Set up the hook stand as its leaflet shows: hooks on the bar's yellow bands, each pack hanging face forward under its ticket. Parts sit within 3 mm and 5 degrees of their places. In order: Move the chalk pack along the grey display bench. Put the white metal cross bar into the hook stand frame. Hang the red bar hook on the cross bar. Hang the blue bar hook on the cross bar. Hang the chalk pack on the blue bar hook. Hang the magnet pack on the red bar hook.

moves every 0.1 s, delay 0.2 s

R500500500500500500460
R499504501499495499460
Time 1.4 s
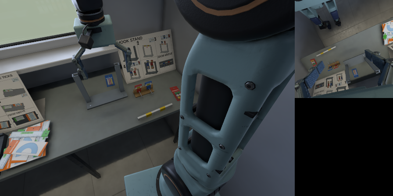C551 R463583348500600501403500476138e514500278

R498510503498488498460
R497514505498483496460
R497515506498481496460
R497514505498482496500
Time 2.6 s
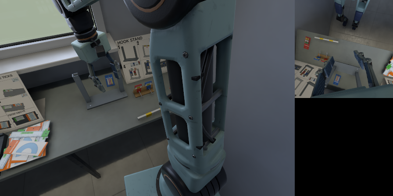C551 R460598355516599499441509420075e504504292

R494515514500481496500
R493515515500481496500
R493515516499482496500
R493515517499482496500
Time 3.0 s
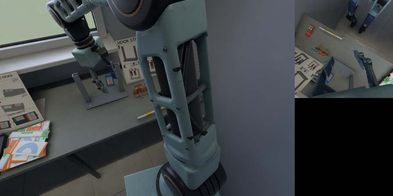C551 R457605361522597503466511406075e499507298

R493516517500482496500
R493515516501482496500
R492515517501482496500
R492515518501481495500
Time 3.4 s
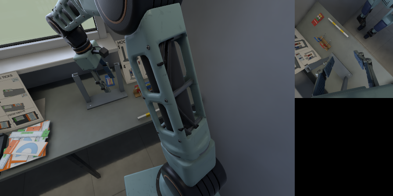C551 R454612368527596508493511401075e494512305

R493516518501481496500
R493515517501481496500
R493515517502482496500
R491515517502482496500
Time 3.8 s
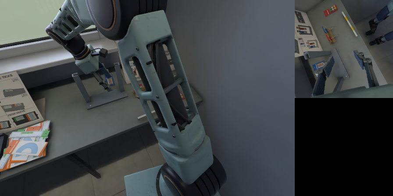C551 R451618376530594517522510403075e490517310

R492515517502482496500
R493515517503481497500
R493516517503481497500
R492515517503482497500
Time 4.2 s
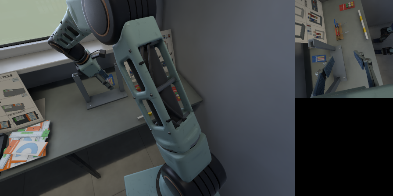C551 R448625384530591528549510413075e486521314

R492516518504481497500
R491516519504481497500
R490516519504482497500
R489517519504482497500
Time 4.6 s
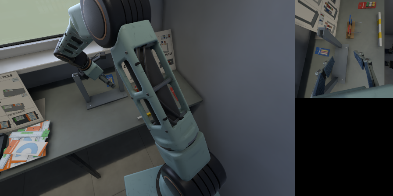C551 R444632391525588540571511431075e484523316

R488518520504481496500
R487519521505482496500
R485520522505482497500
R484521523505482497500
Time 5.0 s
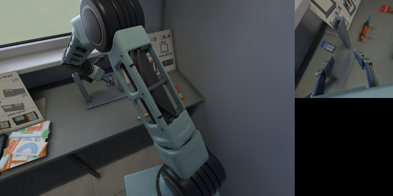C551 R439639400518585550588508454075e481528319

R484522524506482497500
R484522524506483497500
R484522524506482497500
R490525528507484497500
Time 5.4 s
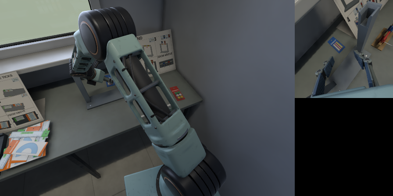C551 R433649410508580560598506479075e477535323

R501529533507487497500
R505531533505491497500
R503528528503495499500
R501519519
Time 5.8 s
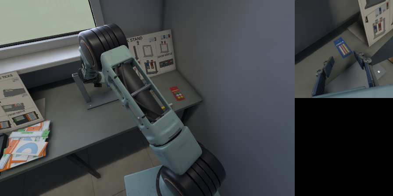C551 R431661423499574567600500501075e472545328

R501508509
hold
hold
R500500501
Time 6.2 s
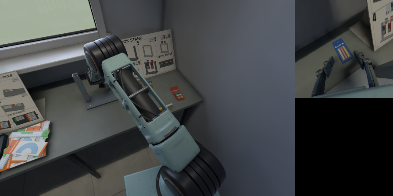C551 R431667429497573568600500504075e470554332

R500503504
R499508508
R499514513
R498516516500500500467
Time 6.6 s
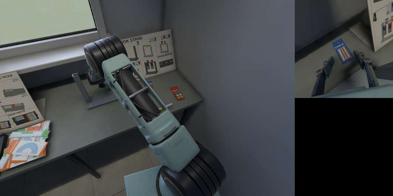C551 R431668430497573568600500504075e470555332

R499515513
R499510509
R499504504
hold
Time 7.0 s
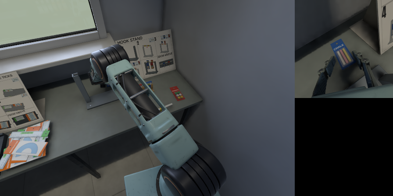C551 R431675436498573568600500503060e471563336

hold
hold
R500501500500500500496
hold
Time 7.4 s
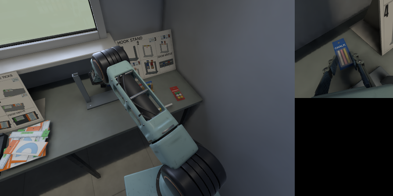C551 R430675437497573568600500504045e471565337

hold
R500496496
R501491491
R501482485
R502478477
R503477466
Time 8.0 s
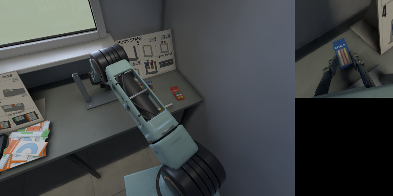C551 R430673435497573568600500504045e470562335

R504480457e497464475
R507483453500502499500e498466475
R510487452
R513491452
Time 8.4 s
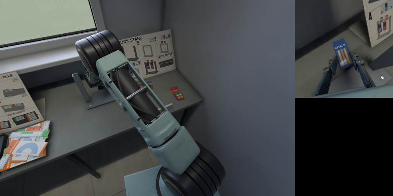C551 R431664421497573568600501504045e469548327

R516495452500502500500
R518498452
R519502453
R520506453499501499500
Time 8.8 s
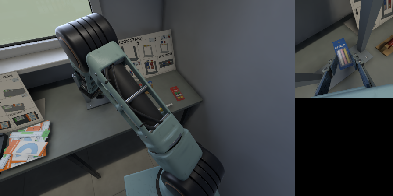C551 R436660400498573569600501502045e468536316

R521508454
R521510455
R521513456
R519516462500501500500
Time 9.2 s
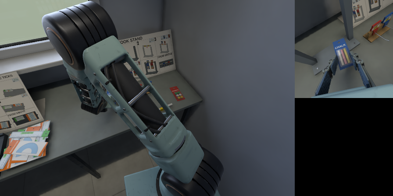C551 R444662380499573568600500501045e469529310

R516518470
R509513482
hold
hold
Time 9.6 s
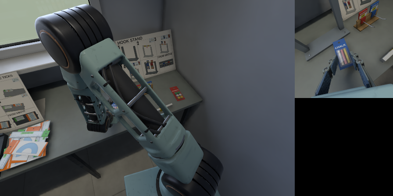C551 R452668363499573568600501500045e467531309

hold
R500508500
R500515500
R500515500
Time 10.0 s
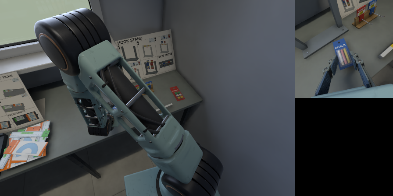C551 R453669361500573568600500500045e466532309

R500510500
R500505500
hold
hold
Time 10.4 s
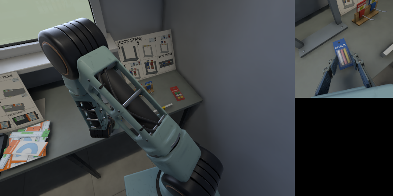C551 R453675361500573568600500500045e463537311

hold
R500500500500500500517
hold
hold
hold
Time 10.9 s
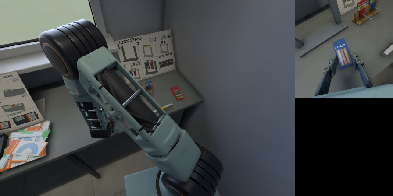C551 R453675361500573568600500500045e463537312

hold
hold
R500496496
R500490491
R505484489499503499480
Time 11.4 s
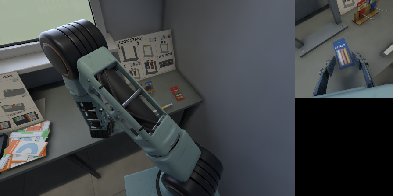C551 R453675361500573568600500500062e463537312

R512481492495508499500
R519480496492512500500
R523479499491514501500
R524480501490515502500
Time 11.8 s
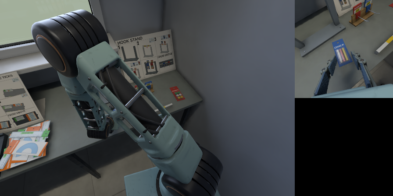C551 R455669358504575566600500495049e467530307

R524481502489516502500
R525482503489516502500
R527483505490516503500
R529486506490516504500
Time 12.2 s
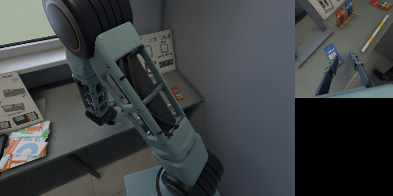C551 R465661357514584552596500474042e479519304

R530488507490516504500
R532489509491516505500
R534491510491516505500
R535492511491515505500
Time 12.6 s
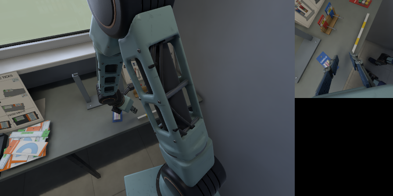C551 R477654360519592535587500451042e493513306

R536493512492515506500
R535494512493516507500
R535496513493516507500
R531501512493515508500
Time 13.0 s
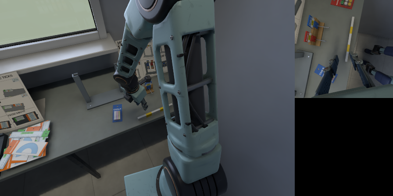C551 R492650364517597519574500433042e508511309

R526507510493515508500
R522513508494515508500
R517519507495514508500
R512524505497510506500
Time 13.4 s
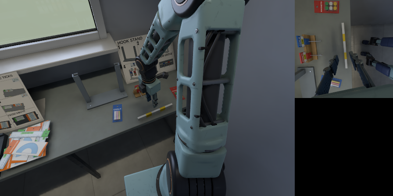C551 R506651369509599506556500417042e521512315

R506529503499505503500
R502525500
R500512500500500500500
hold
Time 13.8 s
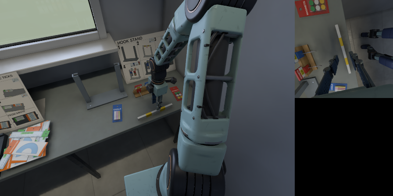C551 R511661371500600500543500410042e528519324

hold
hold
R500505500
R500512499
